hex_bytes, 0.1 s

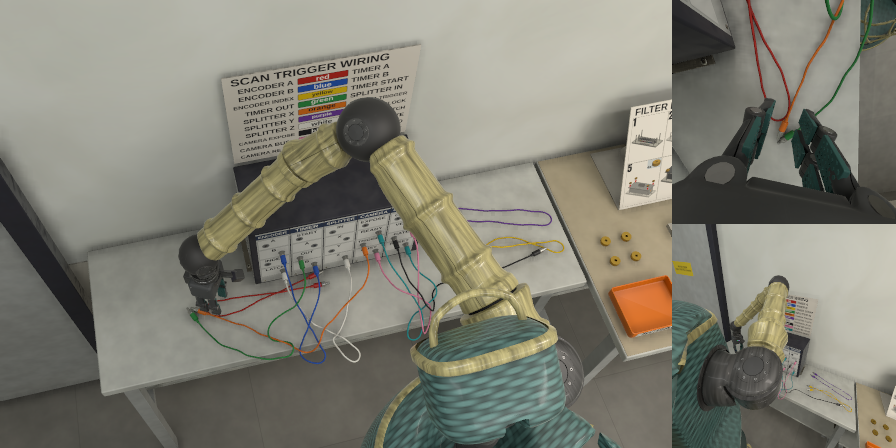R -242 1645 719, 2 100 0, -25 0 -97, 34. Base. Camera 1729, 3 87 49, 100 -3 0

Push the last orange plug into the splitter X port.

7F880584F800800800B12800800800
